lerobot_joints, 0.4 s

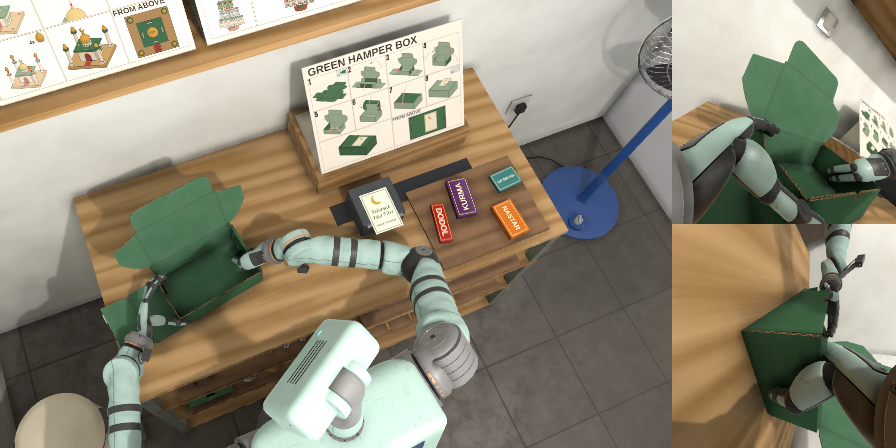R joints 53 34 -53 93 61 -47 -35, 560 -11 27, 63 4 -77, -8 100 -1, 4, tips 12 28 103, 17 45 102, 3 46 102. L joints 15 41 -16 93 140 -35 -8, 512 186 74, 9 -98 -19, -98 -6 -16, 81, tips 13 23 96, 18 -98 99, 6 -103 98. Torso joints 203. Base. Camera -23 136 1604, 32 -23 -92, -46 -88 6
{"right_j1.pos": 53.0, "right_j2.pos": 33.9, "right_j3.pos": -53.0, "right_j4.pos": 92.8, "right_j5.pos": 60.6, "right_j6.pos": -47.0, "right_j7.pos": -34.9, "right_grip.pos": 6, "right_thumb_x.pos": 11.8, "right_thumb_y.pos": 28.3, "right_thumb_z.pos": 103.3, "right_index_x.pos": 17.3, "right_index_y.pos": 45.3, "right_index_z.pos": 102.3, "right_middle_x.pos": 3.2, "right_middle_y.pos": 45.6, "right_middle_z.pos": 102.2, "left_j1.pos": 15.2, "left_j2.pos": 40.7, "left_j3.pos": -16.0, "left_j4.pos": 92.5, "left_j5.pos": 139.9, "left_j6.pos": -34.8, "left_j7.pos": -7.9, "left_grip.pos": 100, "left_thumb_x.pos": 13.1, "left_thumb_y.pos": 23.3, "left_thumb_z.pos": 96.2, "left_index_x.pos": 17.6, "left_index_y.pos": -98.0, "left_index_z.pos": 99.1, "left_middle_x.pos": 5.8, "left_middle_y.pos": -102.6, "left_middle_z.pos": 97.8, "t1.pos": 202.5, "forward.pos": 0.0, "left.pos": 0.0, "turn_left.pos": 0.0}

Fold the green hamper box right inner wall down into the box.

{"right_j1.pos": 52.6, "right_j2.pos": 33.5, "right_j3.pos": -53.7, "right_j4.pos": 90.7, "right_j5.pos": 61.3, "right_j6.pos": -44.2, "right_j7.pos": -38.2, "right_grip.pos": 0, "right_thumb_x.pos": 14.3, "right_thumb_y.pos": 44.5, "right_thumb_z.pos": 97.3, "right_index_x.pos": 17.3, "right_index_y.pos": 43.7, "right_index_z.pos": 101.9, "right_middle_x.pos": 4.3, "right_middle_y.pos": 45.6, "right_middle_z.pos": 102.2, "left_j1.pos": 15.8, "left_j2.pos": 40.7, "left_j3.pos": -16.3, "left_j4.pos": 91.9, "left_j5.pos": 139.9, "left_j6.pos": -34.9, "left_j7.pos": -7.6, "left_grip.pos": 100, "left_thumb_x.pos": 12.8, "left_thumb_y.pos": 23.2, "left_thumb_z.pos": 96.2, "left_index_x.pos": 17.5, "left_index_y.pos": -97.4, "left_index_z.pos": 98.8, "left_middle_x.pos": 3.7, "left_middle_y.pos": -101.9, "left_middle_z.pos": 98.1, "t1.pos": 200.9, "forward.pos": 0.0, "left.pos": 0.1, "turn_left.pos": 0.0}
